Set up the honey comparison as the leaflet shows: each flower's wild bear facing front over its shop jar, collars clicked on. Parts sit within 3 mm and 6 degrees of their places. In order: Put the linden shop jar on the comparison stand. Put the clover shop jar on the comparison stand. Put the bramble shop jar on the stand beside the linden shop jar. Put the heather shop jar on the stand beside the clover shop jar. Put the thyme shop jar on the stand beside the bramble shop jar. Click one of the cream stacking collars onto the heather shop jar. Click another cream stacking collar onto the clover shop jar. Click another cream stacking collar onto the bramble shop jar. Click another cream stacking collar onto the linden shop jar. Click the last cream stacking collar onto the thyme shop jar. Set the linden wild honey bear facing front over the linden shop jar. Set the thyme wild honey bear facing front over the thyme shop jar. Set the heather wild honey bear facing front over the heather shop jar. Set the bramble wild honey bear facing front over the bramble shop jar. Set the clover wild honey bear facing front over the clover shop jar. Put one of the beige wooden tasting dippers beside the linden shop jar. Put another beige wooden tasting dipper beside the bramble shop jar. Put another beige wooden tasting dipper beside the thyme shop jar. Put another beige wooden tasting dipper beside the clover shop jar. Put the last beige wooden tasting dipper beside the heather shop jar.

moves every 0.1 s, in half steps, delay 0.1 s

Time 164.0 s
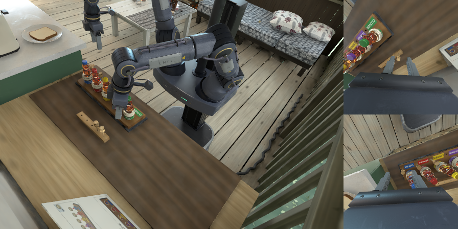C549 R429647481500600500556500417060e490565524 L469653377486599499507500400034e553584406

L420588501500500496500
L441580501
L466558501
L488532500
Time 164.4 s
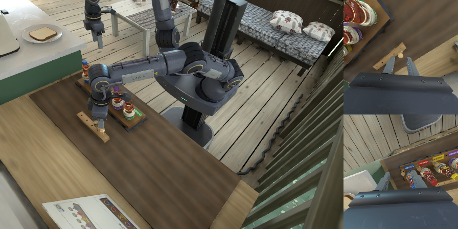C549 R430648482500600500556500417060e491565525 L453670377490600499507500400034e533602406

L502510499
hold
hold
hold
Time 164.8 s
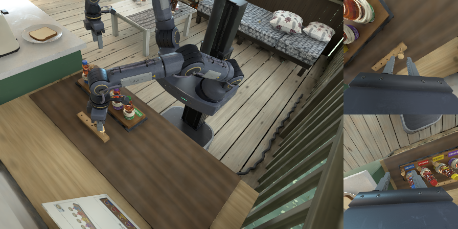C549 R430648482500600500556500417060e491565525 L453673377489599499507500400034e532604406

hold
hold
R503498498 L503498498
R505498497
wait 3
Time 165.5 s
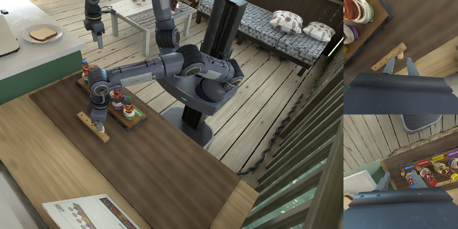C549 R430648481500600500556500417060e491565525 L453673377489599499507500400034e532604405

L503512501
L503526501
R503498501 L503532501
L503526501
L503518501
